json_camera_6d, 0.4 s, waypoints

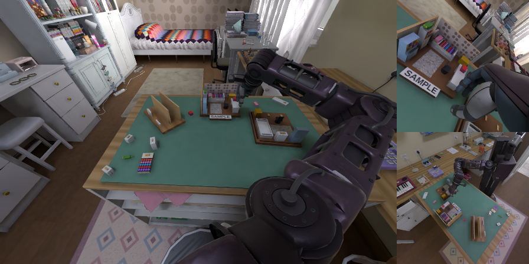R 179 -131 569, 0 73 69, 13 -68 72, 22, tips 12 22 104, 20 56 105, 5 57 105, -8 34 55, -18 33 50. Base. Head -38 46. Camera 468, -2 -69 -73
{"arm": {"position": [0.179, -0.131, 0.569], "rotation": [-0.992, -0.087, 0.090, 0.125, -0.680, 0.722], "gripper": 0.022, "thumb": [0.012, 0.022, 0.104], "index": [0.020, 0.056, 0.105], "middle": [0.005, 0.057, 0.105], "ring": [-0.008, 0.034, 0.055], "little": [-0.018, 0.033, 0.050]}, "base": [0.000, 0.000, 0.000], "head": [-0.665, 0.804]}

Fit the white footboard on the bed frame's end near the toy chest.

{"arm": {"position": [0.178, -0.128, 0.560], "rotation": [-0.991, -0.084, 0.100, 0.130, -0.681, 0.721], "gripper": 0.022, "thumb": [0.013, 0.022, 0.104], "index": [0.020, 0.057, 0.106], "middle": [0.005, 0.057, 0.105], "ring": [-0.008, 0.034, 0.056], "little": [-0.018, 0.033, 0.051]}, "base": [0.081, 0.092, -0.004], "head": [-0.665, 0.804]}
